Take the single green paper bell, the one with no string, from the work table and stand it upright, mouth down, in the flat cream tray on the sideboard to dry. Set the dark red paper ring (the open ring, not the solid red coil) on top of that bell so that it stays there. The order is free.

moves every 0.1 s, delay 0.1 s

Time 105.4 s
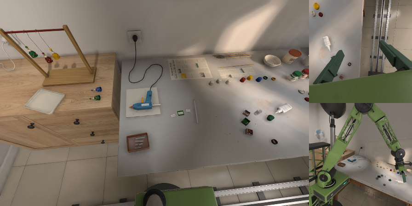C559 R696613272538591517538501407104e600474223 E585559

hold
E492498
E472494
E442488
E409481
E380475
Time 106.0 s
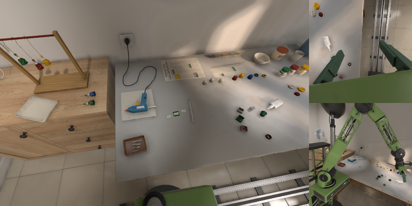C557 R689613299536591522550501414104e601474236 E577557

E359470
E346468
E343467
E350469
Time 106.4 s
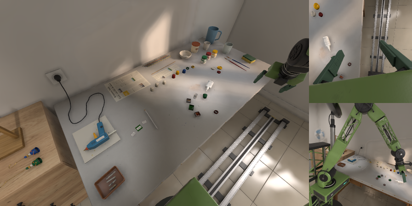C551 R633615380520591537586501449104e587476282 E548551

E367472
E392477
E425484
hold
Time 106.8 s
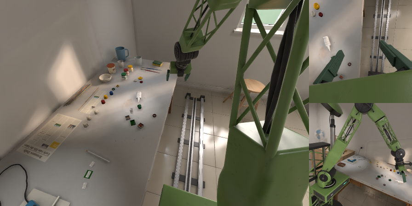C543 R518618427494591542599501511104e540478321 E511543

hold
hold
hold
hold
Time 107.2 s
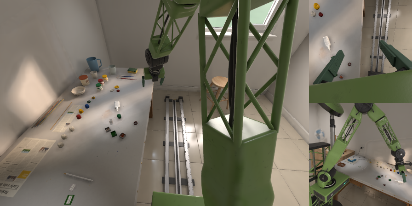C542 R499618427490591541598501521104e531479324 E505542

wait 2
B499500503
B495500513
B489500529
B482500546
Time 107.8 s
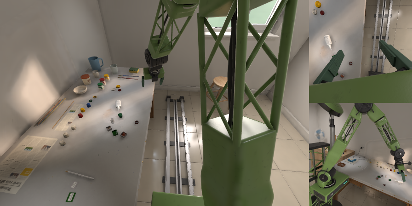C542 R499618427490591541598501521104e531479323 E505542

B477500559
B475501566
B474503568
B476504565
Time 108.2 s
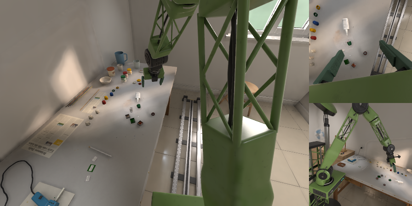C542 R499618427490591541598501521104e534479325 E505542

B479505557
B484505544
B490503528
hold
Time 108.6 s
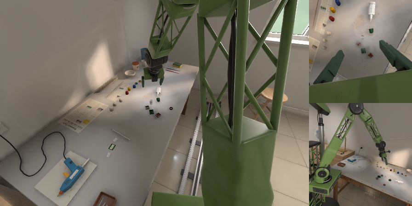C542 R499618427491591541598501521104e533479325 E505542

hold
hold
hold
hold
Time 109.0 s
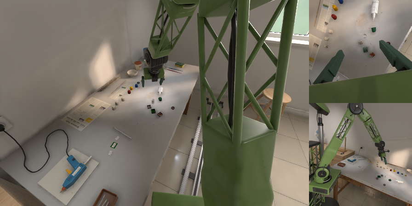C542 R499618427490591541598501521104e531479324 E505542

R500500500500501500462
R501501500500504502500
R501502501500508504500
R502503501500510506500
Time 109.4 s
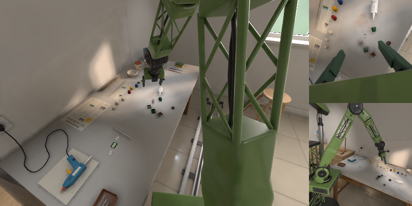C542 R499618427490590541599504515084e531479324 E505542

R502504501499511506500
R503503501499511506500
R502503501500512506500
R503504500500514507500
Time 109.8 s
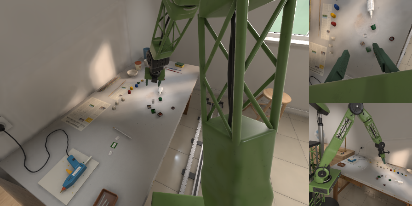C542 R500620428489590542599512500066e532479325 E505542

R503505500499516508500
R503505501499517509500
R503504502499517509500
R503504502499516509500
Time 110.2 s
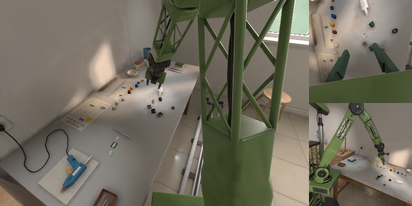C542 R502622428488589544593526474066e532480326 E505542

R504504501499516509500
R504504501500516509500
R504505502500516509500
R504505501499516509500
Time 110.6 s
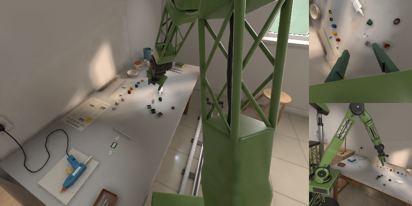C542 R503624429487588547580537452066e533480327 E505542

R504504501499517509500
R504504501499517509500
R504505502499516509500
R504505502499516510500
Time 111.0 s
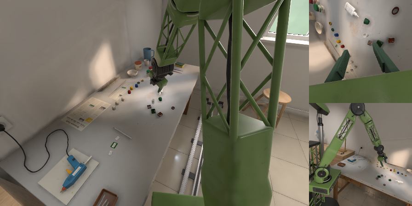C542 R505626429487586548560546434066e533481329 E505542

R504505501499516510500
R505505501499516509500
R505504501499516509500
R504504502499516509500
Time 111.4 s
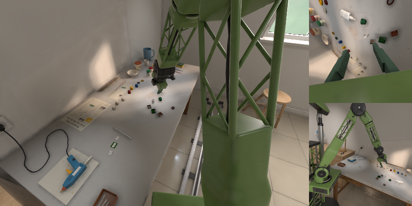C542 R507628430486585550538551423066e534481330 E505542

R505504502499516510500
R505505502499516510500
R505505501499516510500
R505505501499515510500
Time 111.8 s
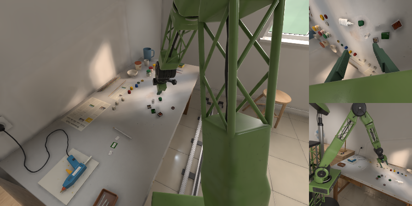C542 R508629431487584552511554416066e534482332 E505542

R505504501499515510500
R505504501499516510500
R505504502499516510500
R505505502499516510500
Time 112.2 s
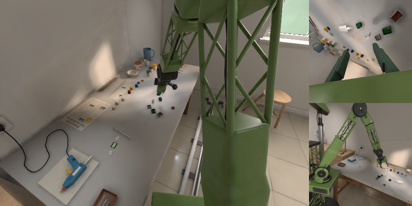C542 R511631431487583554483552416066e535483333 E505542

R505505501499515510500
R505505501500515510500
R506505502499516510500
R506504502499516510500
